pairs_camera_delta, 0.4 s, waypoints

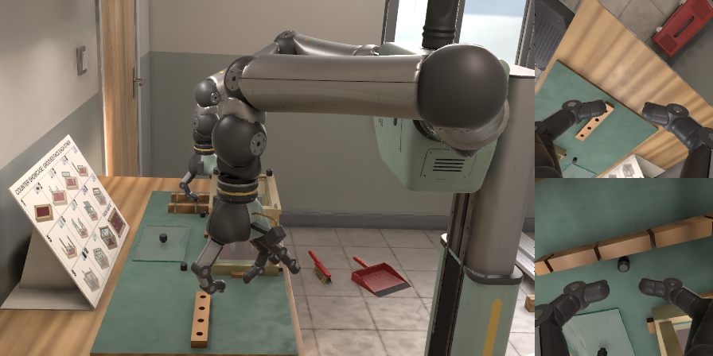R -185 67 1646, -6 95 31, 99 10 -9, 27, tips 0 -23 129, 23 102 129, 0 22 130, -23 103 129. L -51 165 873, -5 94 32, -78 16 -60, 34, tips 0 27 129, 23 -102 129, 0 -25 131, -23 -100 131. Base. Camera 656, 5 -95 -32

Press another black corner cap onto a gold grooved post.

R: position x=-2 y=+40 z=+14 thumb thumb_x=+0 thumb_y=+0 thumb_z=-1 index index_x=+0 index_y=-1 index_z=+0 middle middle_x=+0 middle_y=+1 middle_z=+0 ring ring_x=+0 ring_y=+0 ring_z=+1 | L: position x=+0 y=+0 z=+0 grip=-1 thumb thumb_x=+0 thumb_y=+0 thumb_z=+0 index index_x=+0 index_y=+0 index_z=+0 middle middle_x=+0 middle_y=+0 middle_z=+0 ring ring_x=+0 ring_y=-4 ring_z=-4 | base forward=+0 left=+0 turn_left=+0.0
